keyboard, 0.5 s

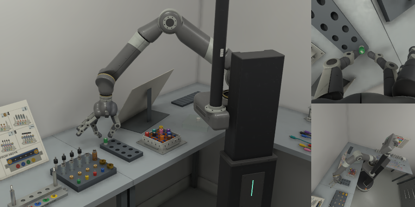R -238 897 1846, -6 100 -1, -99 -6 -13, 26, tips 0 -26 176, 30 124 157, 0 24 178, -30 125 157. Camera 976, 0 37 93, 100 -1 0

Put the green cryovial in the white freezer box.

> d1 f20 w1 q1
